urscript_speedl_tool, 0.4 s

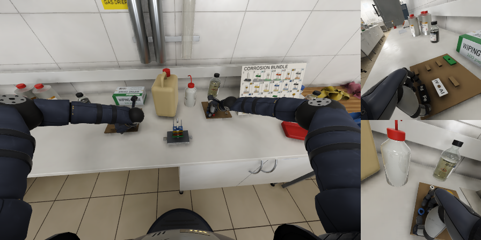R 182 562 589, -37 93 5, 13 0 99, 16, tips 17 26 107, 17 69 108, 6 43 74, -10 40 66, -21 39 59. L -306 541 454, -3 91 40, 100 0 8, 39, tips 15 -10 124, 15 -83 125, 6 -44 74, -10 -40 66, -21 -39 59. Base. Camera 567, 0 73 68, 100 0 0

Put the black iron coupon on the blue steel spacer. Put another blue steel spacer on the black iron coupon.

speedl(in_tool([0.000, 0.000, 0.000, 0.00, 0.00, 0.00]), a=5) # right
rq_move(234) # right
set_thumb([0.003, 0.011, -0.001]) # right
set_index([0.003, -0.013, 0.000]) # right
set_middle([0.000, 0.000, 0.000]) # right
set_ring([0.000, 0.000, 0.000]) # right
set_little([0.000, 0.000, 0.000]) # right
speedl(in_tool([0.000, 0.000, 0.000, 0.00, 0.00, 0.00]), a=5) # left
rq_move(172) # left
set_thumb([0.000, -0.012, 0.000]) # left
set_index([0.000, 0.014, 0.000]) # left
set_middle([0.000, 0.000, 0.000]) # left
set_ring([0.000, 0.000, 0.000]) # left
set_little([0.000, 0.000, 0.000]) # left
set_base([0.000, 0.000, 0.000])
